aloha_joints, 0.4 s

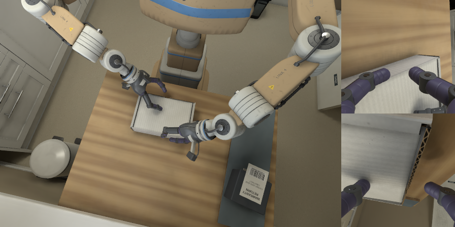R joints 72 37 -79 106 -51 -3 -32, 397 -53 906, 10 68 -73, -99 -1 -15, 68, tips 0 -43 146, 0 41 147. L joints 95 9 -108 57 -38 27 -120, 550 7 941, 15 -61 -78, -10 -79 60, 22, tips 0 21 145, 0 -18 145. Torso joints 491. Base. Camera 641 5 1547, -28 -1 -96, -20 98 5
[1.664, 0.158, -1.887, 1.000, -0.667, 0.466, -2.094, 0.18, 0.000, 0.021, 0.145, 0.000, -0.018, 0.145, 1.256, 0.642, -1.382, 1.856, -0.898, -0.047, -0.560, 0.54, 0.000, -0.043, 0.146, 0.000, 0.041, 0.147, 0.491, 0.000, 0.000, 0.000]

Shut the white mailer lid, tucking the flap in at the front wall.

[1.745, 0.435, -1.831, 1.372, -0.729, 0.386, -2.064, 0.23, 0.000, 0.023, 0.146, 0.000, -0.022, 0.147, 1.268, 0.660, -1.371, 1.920, -0.898, -0.099, -0.551, 0.51, 0.000, -0.039, 0.146, 0.000, 0.041, 0.147, 0.491, 0.000, 0.000, 0.000]
